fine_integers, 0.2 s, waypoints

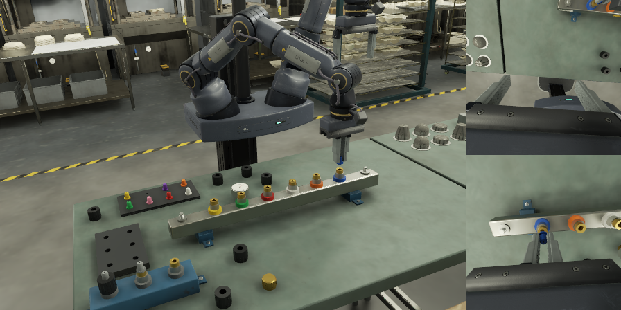R 582 45 957, -1 -1 -100, 0 -100 1, 12. L 395 208 1185, 0 0 -100, 0 -100 0, 110. Base. Camera 1429 -552 1437, -86 29 -41, 34 94 -7
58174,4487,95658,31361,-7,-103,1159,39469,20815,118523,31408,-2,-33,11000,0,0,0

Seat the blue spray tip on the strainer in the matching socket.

58169,4481,94373,31380,-16,-85,663,39486,20802,118522,31420,-1,-38,11000,4,-1,0
